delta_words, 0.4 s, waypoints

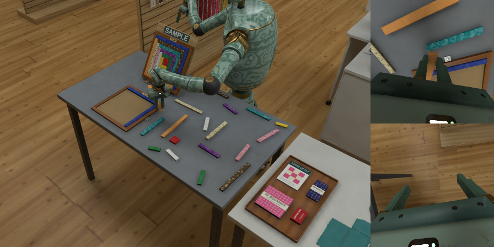R -18 1158 2448, -29 93 24, 58 -3 81, 110. L -136 1211 1480, 0 100 0, -94 0 -33, 20. Base. Camera 1313, 0 67 74, 100 0 0

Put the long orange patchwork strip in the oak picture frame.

R away 1 tipaway 0 L right 1 up 1 away 1 tipaway 0 close 9 B503547388
